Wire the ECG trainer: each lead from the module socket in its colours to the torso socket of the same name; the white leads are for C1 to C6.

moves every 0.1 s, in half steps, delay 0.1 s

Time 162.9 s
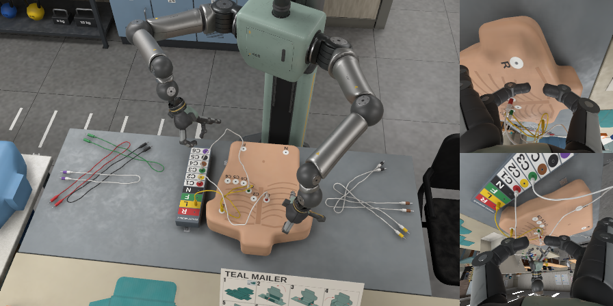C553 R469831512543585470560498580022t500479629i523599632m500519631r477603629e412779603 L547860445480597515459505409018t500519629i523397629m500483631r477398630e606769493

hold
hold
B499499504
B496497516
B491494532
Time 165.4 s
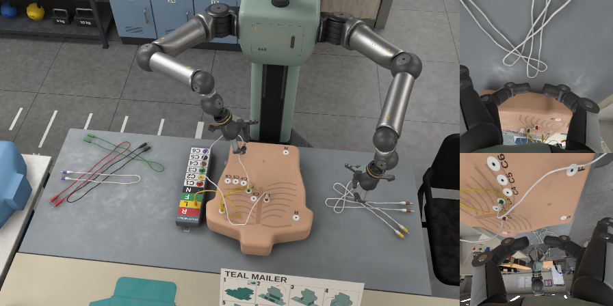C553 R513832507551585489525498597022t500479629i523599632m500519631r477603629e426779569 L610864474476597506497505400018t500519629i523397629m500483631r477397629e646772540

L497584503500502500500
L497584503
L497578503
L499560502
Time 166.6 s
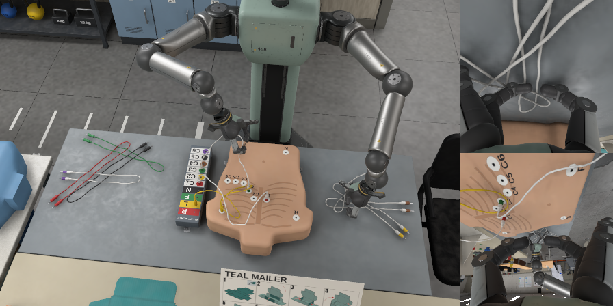C553 R513832507551585489525498597022t500479629i523599632m500519631r477603629e426779569 L609890474475597506495505400009t500515628i523397629m500488631r477397629e643786537

Lt500497501m500505500
Lt500497501m500505500
Lt500497501m500505500
Lt500497501m500505500
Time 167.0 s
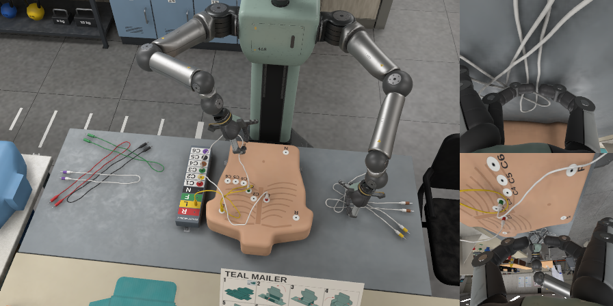C553 R513832507551585489525498597022t500479629i523599632m500519631r477603629e426779569 L609890474475597506495505400002t500512628i523397629m500492631r477397629e643786537

Lt500497501m500505500
Lt500497501m500505500
Lt500496501m500505500
Lm500501500
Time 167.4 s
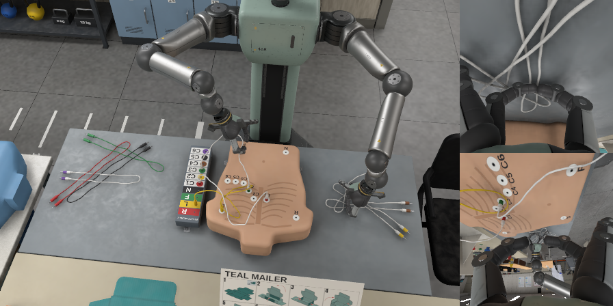C553 R513832507551585489525498597022t500479629i523599632m500519631r477603629e426779569 L609890474475597506495505400000t500510629i523397629m500495631r477397629e643786537

Lt500498499i500501501m500505497r500501501
Lt500494496i500505504m500512492r500505504
Lt500490492i500506505m500519486r500506505
Lt500489492i500506505m500521485r500506505
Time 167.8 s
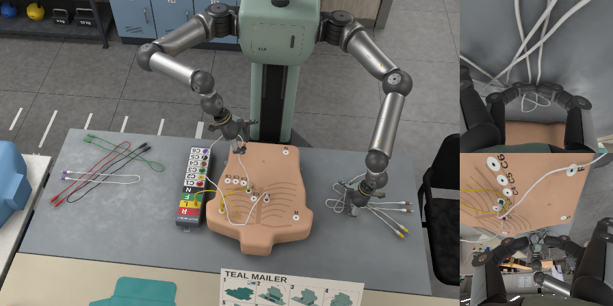C553 R513832507551585489525498597022t500479629i523599632m500519631r477603629e426779569 L609890474475597506495505400000t500509628i523400631m500494631r477399631e643786537

Li500506505r500506505
Li500506505r500506505
Li500506505r500507505
L501506504i500506505r500507505
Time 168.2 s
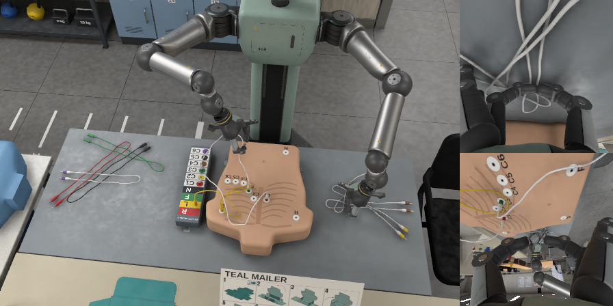C553 R513832507551585489525498597022t500479629i523599632m500519631r477603629e426779569 L609890474476597506495505400000t500509628i523402633m500495631r477406636e643786537

Lr500507504
Li500506505r500507504
Li500508506r500506504
Li500509506r500506504
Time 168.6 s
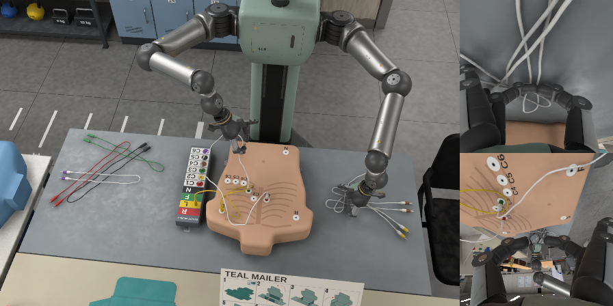C553 R513832507551585489525498597022t500479629i523599632m500519631r477603629e426779569 L609890474476597507495506400000t500509628i523402634m500495631r477413641e642786537

Lr500505503
Li500508506r500501501
Lt500488492
hold
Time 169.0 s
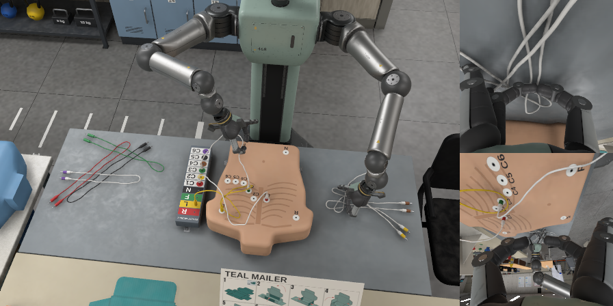C553 R513832507551585489525498597022t500479629i523599632m500519631r477603629e426779569 L609890475476597508495507400000t500509629i523405635m500495631r477416643e642786536

Lr500497498
Lr500496498
hold
hold
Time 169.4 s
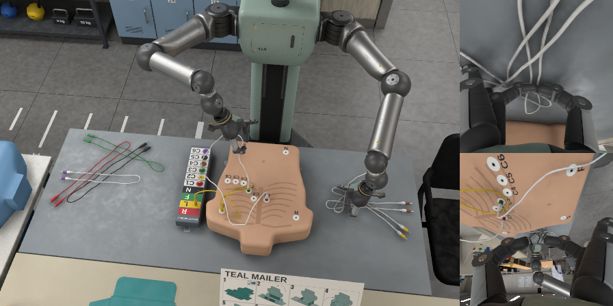C553 R513832507551585489525498597022t500479629i523599632m500519631r477603629e426779569 L609890475476597508495507400000t500509629i523404635m500495631r477413641e642786536

Lr500499499
Lr500502501
hold
Lr500504502
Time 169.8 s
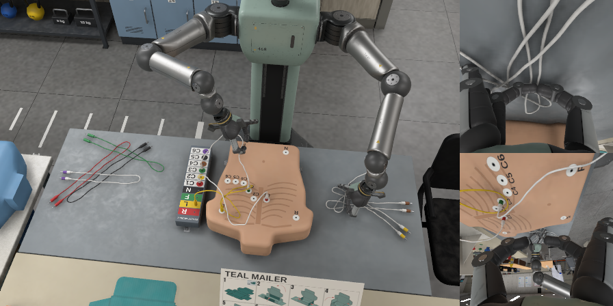C553 R513832507551585489525498597022t500479629i523599632m500519631r477603629e426779569 L609890475476597508495507400000t500509629i523404635m500495631r477412641e642786536

hold
Lr500504502
Lr500504502
Lr500504502
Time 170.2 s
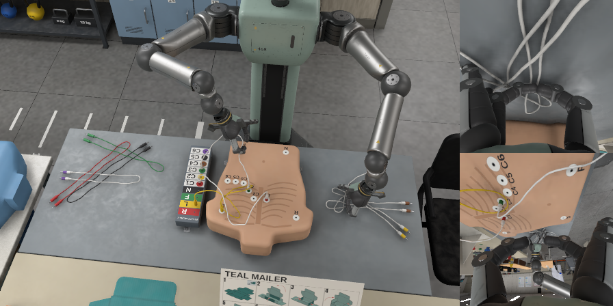C553 R513832507551585489525498597022t500479629i523599632m500519631r477603629e426779569 L609890475476597508495507400000t500509629i523404635m500495631r477416642e642786536

Lr500504502
hold
Lr500503501
hold
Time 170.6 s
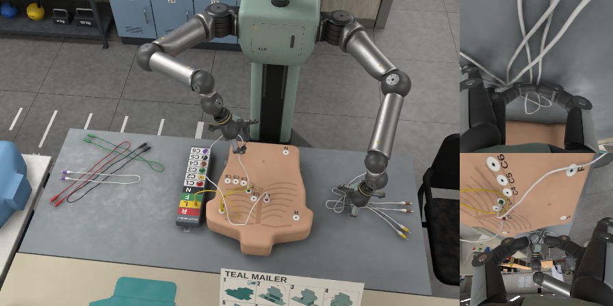C553 R513832507551585489525498597022t500479629i523599632m500519631r477603629e426779569 L609890475476597508495507400000t500509629i523404635m500495631r477418643e642786536

Lr500503501
Lr500504502
hold
hold
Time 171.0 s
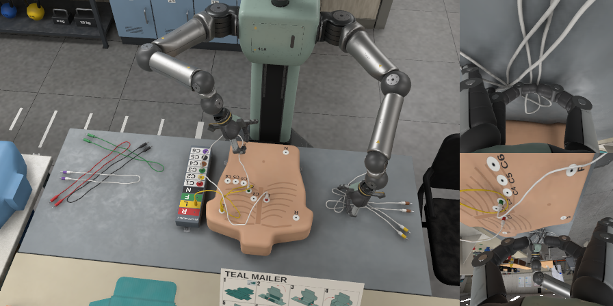C553 R513832507551585489525498597022t500479629i523599632m500519631r477603629e426779569 L609890475476597508495507400000t500509629i523404635m500495631r477419644e642786536

L500488502
L500470502r500503501
L500456500
L499446502t500489493m500519487
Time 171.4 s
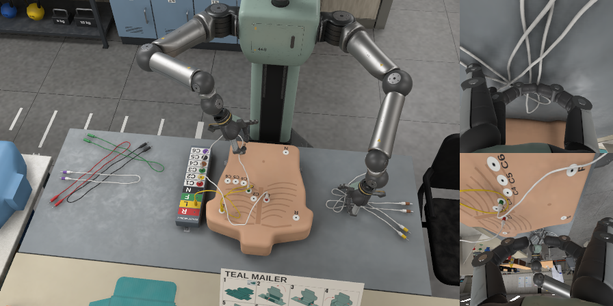C553 R513832507551585489525498597022t500479629i523599632m500519631r477603629e426779569 L609884474476597507495506400000t500509629i523411640m500495631r477423645e644783538

L499438504t500493495i500501500m500513491r500501500
L499430504t500494496m500511493
L499420502t500494496
L499412504i500497498r500499500e498450507
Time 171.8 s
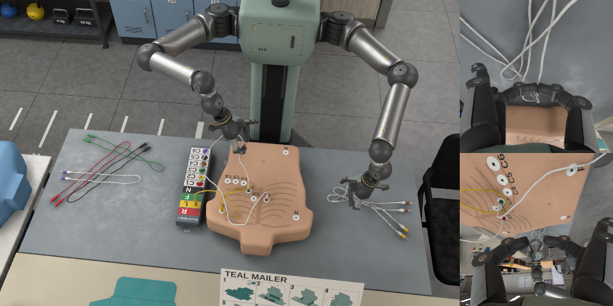C553 R513832507551585489525498597022t500479629i523599632m500519631r477603629e426779569 L609872475476597506495505400000t500509629i523415643m500495632r477424645e647775540

L499406504499498502500
R499498504 L500406506497496505500
R499498504 L500406506496494507500
R497498505498502500500 L500408506496492509500
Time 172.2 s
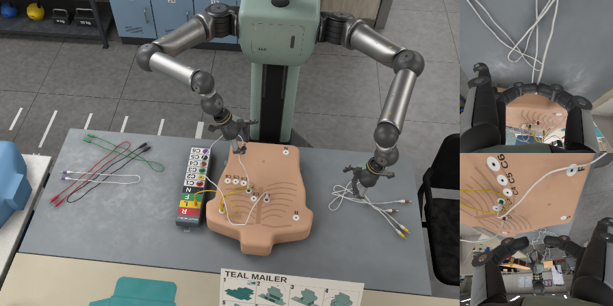C553 R513832507551585489525498597022t500479629i523599632m500519631r477603629e426779569 L609852475473596504497503400000t500509629i523415642m500495632r477422645e651765545

R497498505498504499500 L500406506495488512500
R498500507 L500408506493488514500
R496500507498504499500 L501408506492486516500
R496498507 L501408506492484518500
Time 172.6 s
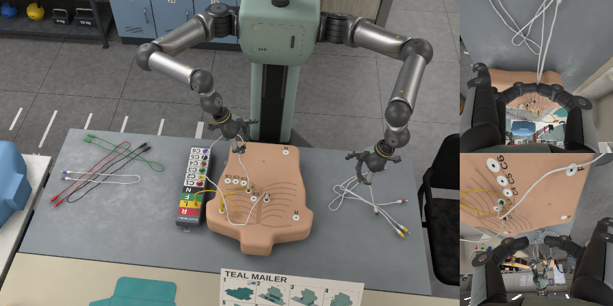C553 R512832508551585486527499596022t500479629i523599632m500519631r477603629e424780570 L609829476463593495508497400000t500509629i523415642m500495632r477422645e658760552

R496496509498504499500 L501408506493482520500
R496496509498506499500 L499406504491482523500e532490537
R497498511496506499500 L499410504492482525500
R495498512496506499500 L501406504493480529500
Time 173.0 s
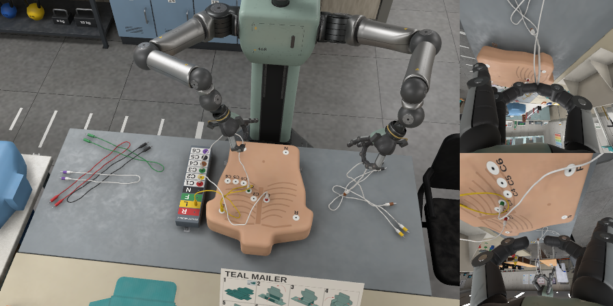C553 R512831509551584483531500595022t500479629i523599632m500519631r477603629e422780573 L609811476451586484520494402000t500509629i523415642m500495632r477422645e666758561

R493498514497506497500 L501406504493480531500
R493498514497508497500 L501398504494480534500
R494498516498508499500 L501392504499480537500
R495496520498508499500 L497386505503480538500t500493496m500512492
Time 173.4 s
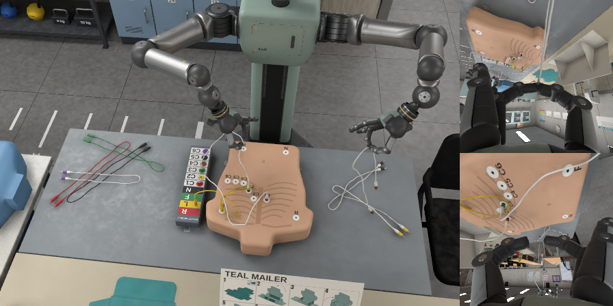C553 R510831511551583478536502593022t500479629i523599632m500519631r477603629e418782577 L610790477435571472537497407000t500509629i523414642m500495632r477422645e673761569

R493496520497508497500 L477390514507482537500t500492495m500514491
R493496520498506499500 L455394526513484536500t500491494m500516489e507498513
R495496520498506499500 L433406535518488531500t500489493m500517487
R496496517500506498500 L416420544521490526500t500488492m500519485
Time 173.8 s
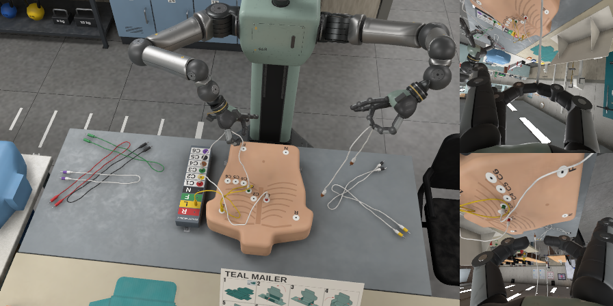C553 R509830515551582474541504591022t500479629i523599632m500519631r477603629e415782581 L603766480422554467547516413000t500509629i523414642m500496632r477422645e675761571

R498496517 L407438548521492519500t500487491m500521484
R499496515502502501500 L401444551522494515500
R499496515 L400454552524496513500
R501494514 L394458555523498511500
